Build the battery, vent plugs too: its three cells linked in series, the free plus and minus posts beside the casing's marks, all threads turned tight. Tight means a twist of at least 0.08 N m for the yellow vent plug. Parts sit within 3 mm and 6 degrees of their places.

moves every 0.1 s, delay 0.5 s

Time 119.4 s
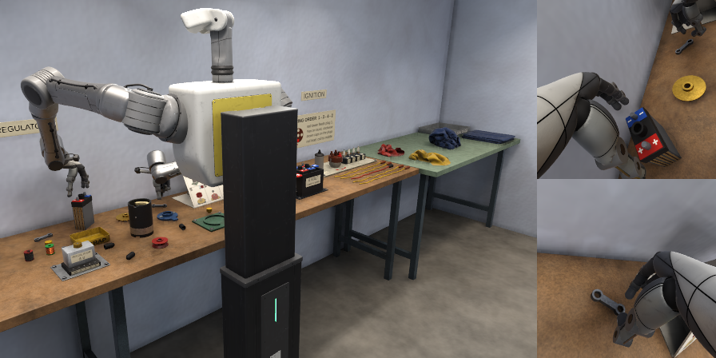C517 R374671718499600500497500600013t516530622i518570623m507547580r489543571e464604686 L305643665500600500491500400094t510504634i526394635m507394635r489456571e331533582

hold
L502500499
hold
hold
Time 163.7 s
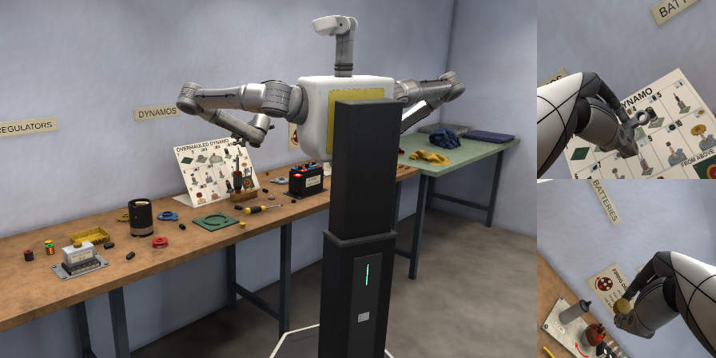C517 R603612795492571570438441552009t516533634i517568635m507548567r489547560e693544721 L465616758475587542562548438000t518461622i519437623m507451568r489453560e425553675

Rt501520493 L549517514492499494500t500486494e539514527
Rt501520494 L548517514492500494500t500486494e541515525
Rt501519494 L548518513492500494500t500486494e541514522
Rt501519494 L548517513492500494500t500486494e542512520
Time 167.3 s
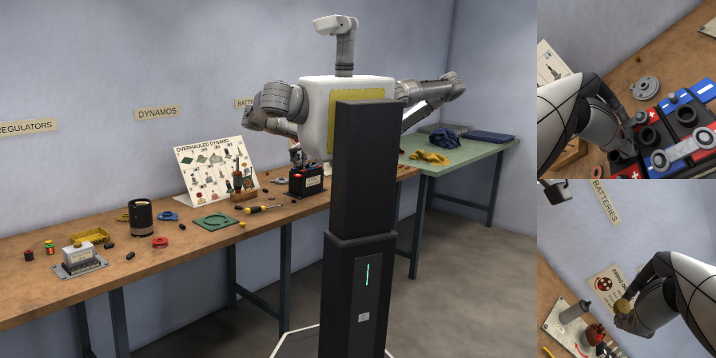C517 R603611795492571570438441552009t516533634i517568635m507548567r489547560e693544721 L537650778500600501570500428000t518461622i519437623m507451568r489453560e483577711

Rt501519494 Lt500494498i501505498
Rt501519494 L499498499t500501500i500500501
Rt501520493 Li500499500
Rt501520493
Rt501519493 Lt500500499i500499499
Rt501519494 Lt500501500i500498500
R497499498500497497500t501519494 L500493498t499505500i499495500m500501502r500501502
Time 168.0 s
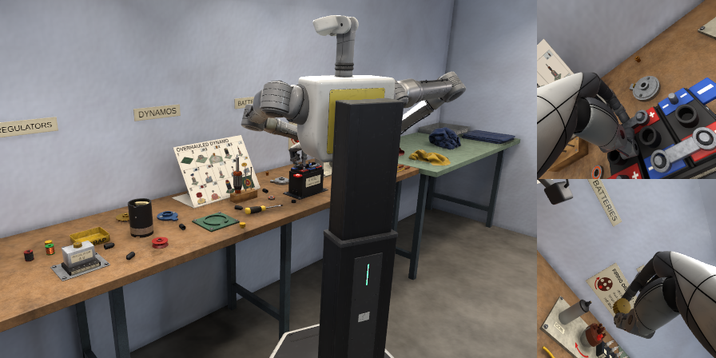C517 R603611795492571570438441552009t516533634i517568635m507548567r489547560e693544721 L537650778500600500570500428001t518462622i519437623m507451568r489453560e483577711

R495501497499493493500t501520494 L500485498t499506500m500501506r500502505
R491502496498488488500t501520494 L499474499t499504500m500502508r500501506
R487503495497483484500t501520493 L499465498501499501500t500501500m500501508r500501506
R484504494496478480500t501520493 L487464494504498503500m500500506r500501505e487480502
R482506494495473476500t501520493 L473468488507498504500m500500502r500502504e474482497
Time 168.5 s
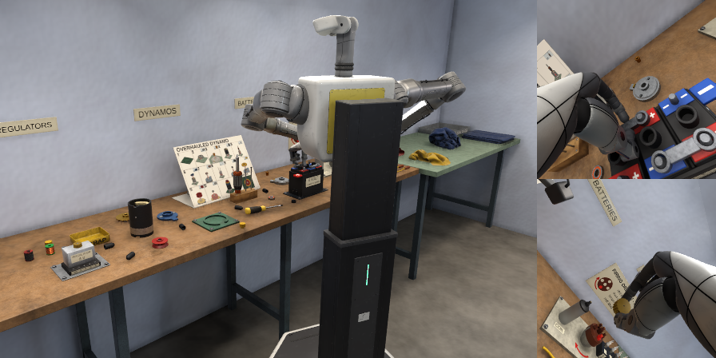C517 R603611795492571570438442552009t516533634i517568635m507548567r489547560e693544721 L537650778500600500570500428005t517464622i519434623m507452568r489453560e483577711

R481505494495472477500t501519494 L461476484508498504500m500499502r500501503e464487491
R480504493495474479500t501519494 L458483482507498504500i500500501e464492488
R481505494495475480500t501519494 L458488482506498504500e466493487
R481505494495473480500t501519494 L456489482506498504500e464492484
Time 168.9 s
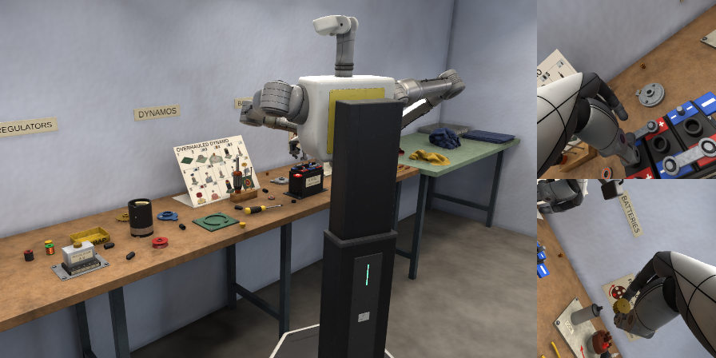C517 R599613794493574567419457539009t516533634i517568635m507548567r489547560e692542722 L537638778499600502570502429011t517469622i518431623m507454577r489455568e481572712

R482505494495471480500t501520494 L453488481507498505500
R482505494494469480500t501520494 L451487480508498505500
R481505494494468479500t501520493e451479533 L450488479508498504500e462492475
R480505494494467480500t501520493 L449488480507498504500e464490474
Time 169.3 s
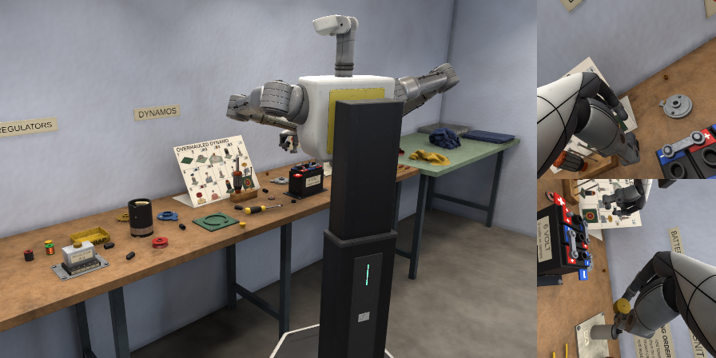C517 R592617792494580559401488506009t516533634i517568635m507548567r489547560e688535727 L522629773493599513572514432011t517469622i518430624m507453580r489456571e467566709

R479506494494466481500t501520493 L449488480507498505500e465489472
R479508494493466482500t501519494e449505529 L450488480508498505500e466491469
R479507494493466483500t501519494e448511527 L451487480508498504500e468490466
R480508493494465484500t501519494e446513525 L450488479508498504500e468490464
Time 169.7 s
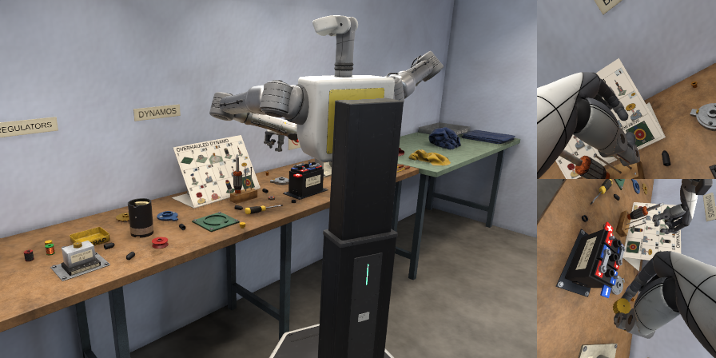C517 R585620789493586550408515463009t516533634i517568635m507548567r489547560e673523738 L502624766487596523572525435011t517469622i518430624m507453580r489456571e451564700

R479508493494464485500t501519494 L450487479508498504500e470489462
R478508493494464486500t501520493 L449488479508498504500e473489461
R478508493494464487500t501520493 L450488480508498504500e474489458
R479509493494464488500t501519494 L450488480509498504500e478489459
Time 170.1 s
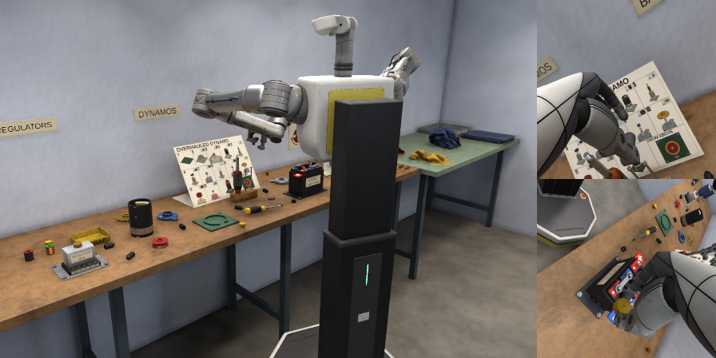C517 R577623787495591540443530424009t516533634i517568635m507548567r489547560e653520750 L481619758480592534572537441011t517469622i518430624m507453580r489456571e436559688

R479509493494463489500t501519494 L450489480509498504500e480491457
R479510493494463490500t501519494 L451495480509498505500
R479509493493462491500t501519494 L454502481510498505500e488500465
R480510493493462492500t501520493 L467519485511498505500e495512482
